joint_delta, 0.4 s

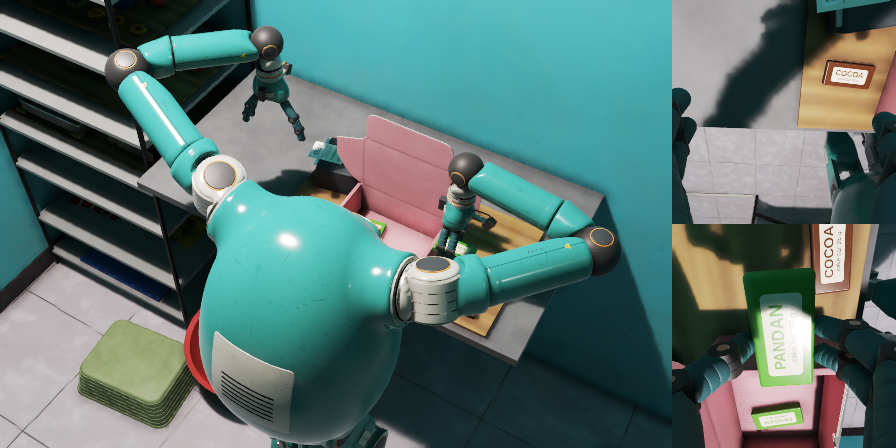R joints 80 64 -61 132 91 -93 -96, 333 -161 954, -1 0 -100, -100 -2 1, 41, tips 0 -29 145, 12 28 147, -12 29 147. L joints 111 98 -88 121 -71 87 -46, 369 337 1056, 1 0 -100, 0 -100 0, 126, tips 0 75 145, 12 -74 147, -12 -74 147. Torso joints 472. Base. Camera -797 -548 2354, 56 35 -75, 52 -85 0

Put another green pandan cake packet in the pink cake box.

R574311470423497469626485t500506499i500495499m500495499 L500501500501500500500500 B500500500
